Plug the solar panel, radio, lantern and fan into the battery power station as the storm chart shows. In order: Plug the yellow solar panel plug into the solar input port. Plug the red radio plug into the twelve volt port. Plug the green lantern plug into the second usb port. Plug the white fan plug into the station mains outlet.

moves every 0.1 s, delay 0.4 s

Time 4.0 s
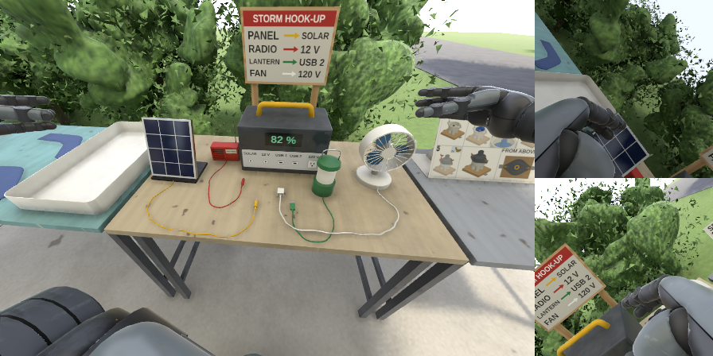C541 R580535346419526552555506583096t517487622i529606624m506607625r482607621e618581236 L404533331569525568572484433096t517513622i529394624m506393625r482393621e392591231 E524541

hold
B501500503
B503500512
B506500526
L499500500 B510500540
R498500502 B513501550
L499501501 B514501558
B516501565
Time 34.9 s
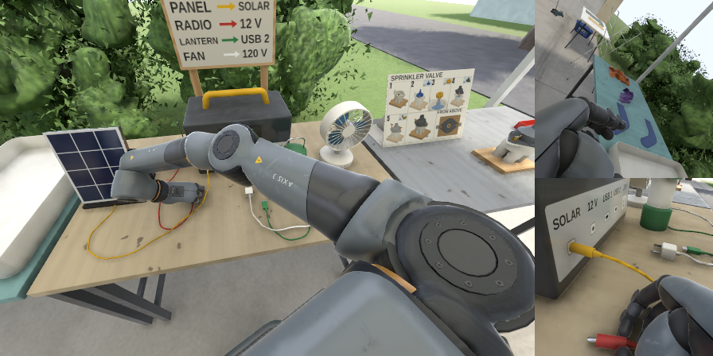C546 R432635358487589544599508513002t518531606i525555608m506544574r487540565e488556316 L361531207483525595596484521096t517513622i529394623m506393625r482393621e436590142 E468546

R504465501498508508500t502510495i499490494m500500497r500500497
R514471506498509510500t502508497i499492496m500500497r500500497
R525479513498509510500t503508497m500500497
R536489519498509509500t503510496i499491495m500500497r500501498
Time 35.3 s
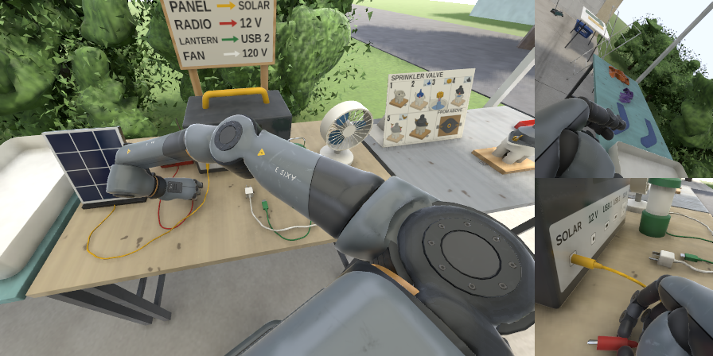C546 R432629358487589544599508512000t516533607i525554608m506544570r487540562e490552317 L362531207483525595596484521096t517513622i529394623m506393625r482393621e436590141 E468546

R543497522497510509500t504512495i499489493m500500497e546485523
R545505522497510510500t503508497i499493496r500501499
R542509521498509510500i499492495m500501498r500501499
R534513516498509509500t503507497i499493496r500501499
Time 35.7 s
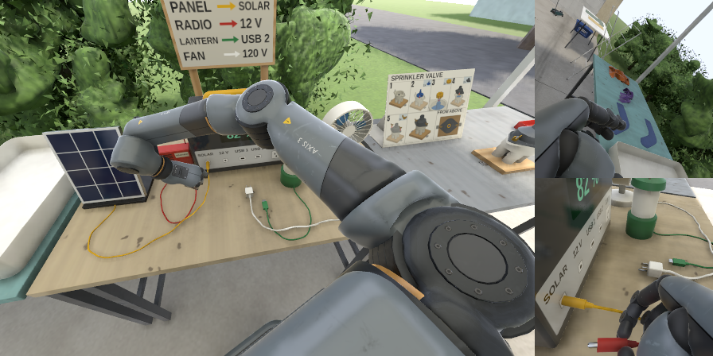C546 R440617362480588544597523499000t515532607i525554609m506544566r487540558e501542327 L361531207483525595596484521096t517513622i529394623m506393625r482393621e436590141 E468546

R524514511498509508500r500502499
R512509506498505505500
hold
hold
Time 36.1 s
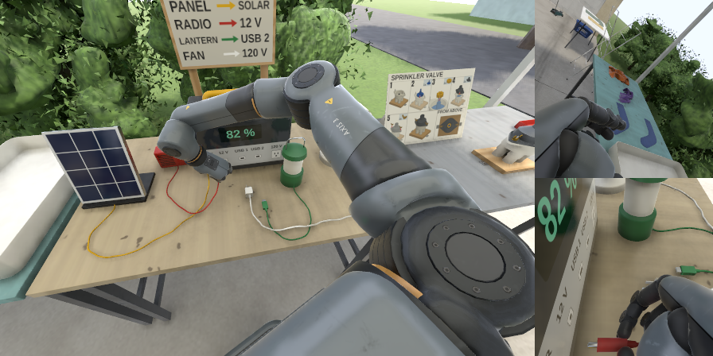C546 R458619371473585545591537484000t516532607i525554609m506545564r487542557e521537336 L361531207483525595596484521096t517513622i529394623m506393625r482393621e436589141 E468546

hold
R500499505501499500500
R499497510502498500500
R499498507502498500500
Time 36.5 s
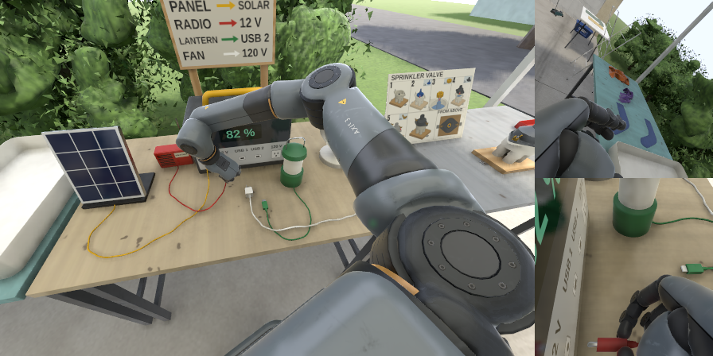C546 R462623374470585545588542478001t516532607i525554609m506545563r486543556e529538338 L361531207483525595596484521096t517513622i529394624m506393625r482393621e436589141 E468546

hold
R500500500
hold
hold
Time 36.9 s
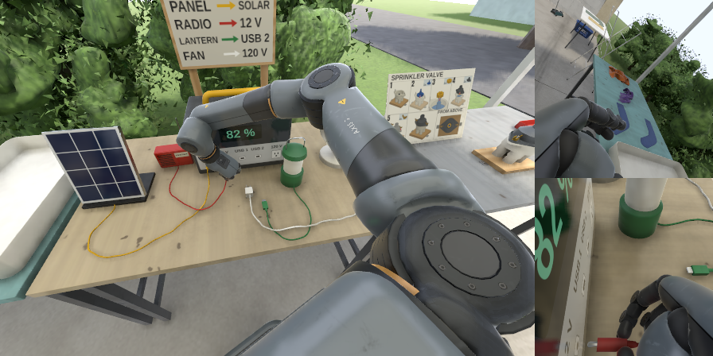C546 R462622376470584546588543480001t516532607i525554609m506545563r486543556e529538337 L361531207483525595596484521096t517513622i529394624m506393625r482393621e436589141 E468546

R500500503
R499500505
R499500505
R499500504
R500500503
